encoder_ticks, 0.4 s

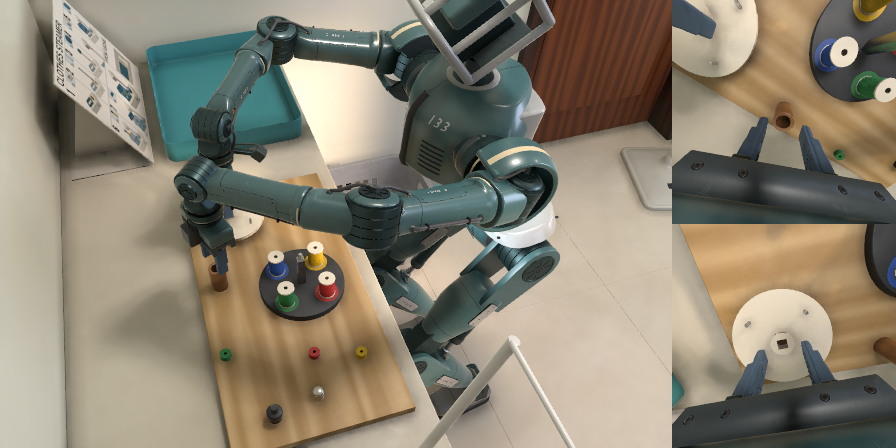R joints 101 17 -99 74 -78 87 -125, 532 -63 75, 0 1 -100, -1 100 1, 48. L joints 108 14 -111 59 -67 86 -119, 582 105 103, 0 0 -100, -35 94 0, 44. Torso joints 260. Base. Camera 602 914 1045, -21 -64 -74, -95 31 0
3198,2244,926,2891,1158,3043,629,48,3278,2209,790,2718,1288,3026,693,44,260,0,0,2048

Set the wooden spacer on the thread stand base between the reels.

3198,2244,926,2891,1158,3043,630,48,3257,2214,785,2732,1274,3000,702,44,260,0,0,2048
